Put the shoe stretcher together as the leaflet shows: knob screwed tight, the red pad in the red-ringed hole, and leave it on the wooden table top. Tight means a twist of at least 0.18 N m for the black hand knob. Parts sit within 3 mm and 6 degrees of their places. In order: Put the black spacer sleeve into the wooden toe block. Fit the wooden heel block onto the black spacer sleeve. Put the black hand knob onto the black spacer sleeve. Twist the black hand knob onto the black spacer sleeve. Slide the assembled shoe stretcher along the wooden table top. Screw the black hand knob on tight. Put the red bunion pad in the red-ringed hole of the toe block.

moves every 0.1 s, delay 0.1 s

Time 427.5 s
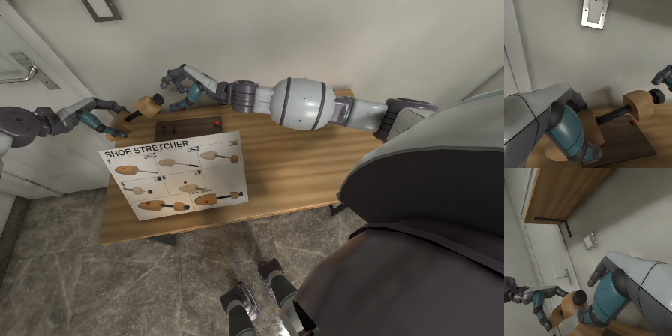C563 R432616372412543480460456581032t521522653i522594655m509555592e602606337 L382639363563576513522499402074t521489654i530396655m505393654e344565221

R499499500523489505500
R499499500534483507500
R498499500541479508500
R498497500545477509500
R498499499546476510500
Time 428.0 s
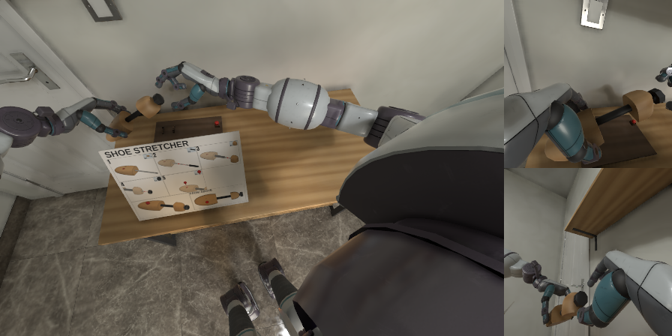C563 R431615372413545481452421537032t521522653i522594655m509555592e598612335 L382639363563576513522499402074t521489654i530396655m505393654e344565222

R499499499548475511500
R499499500551473511500
R499499500552472511500
R498500500553471510500
R498501499554471510500
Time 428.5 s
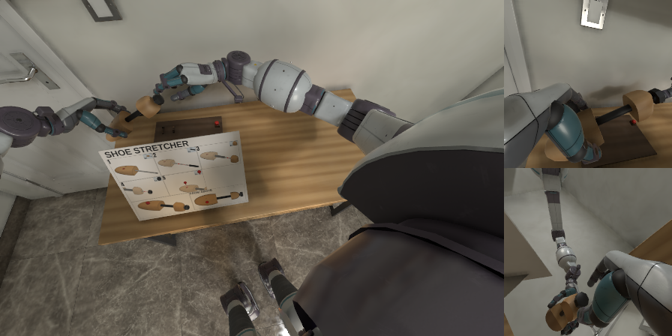C563 R431615372412543482474422443032t521522653i522594655m509555592e581613342 L382639363563576513522499402074t521489654i530396655m505393654e344565222

R497499499554471510500
R498499499554472510500 L500498499t505460492i499526496
R498499499555472510500
R498500499555472510500
R498500499554473509500
